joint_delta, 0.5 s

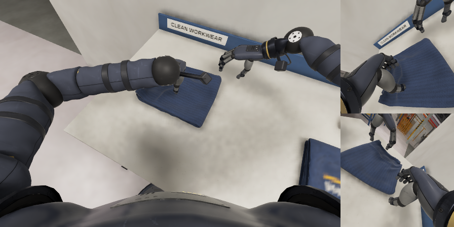R joints 65 58 -72 85 114 -52 -54, 579 -245 918, 8 17 -98, 41 89 19, 61, tips 15 9 124, 21 85 125, 4 85 125, -13 85 122, -28 88 109. L joints 67 20 -82 110 28 -84 73, 519 -32 921, 12 -3 -99, -97 23 -12, 61, tips 15 -9 124, 21 -85 126, 4 -85 125, -13 -85 122, -28 -88 109. Torso joints 691. Base. Head 0 60. Camera 116 0 1386, 50 0 -87, 0 -100 0

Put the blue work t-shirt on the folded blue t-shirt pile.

R507430505406513437419502t500499500i500501500m500500500r500500500l500501500 L450361474485409276683502t500501500i500499500m500499500r500499500l500499500 B500500500
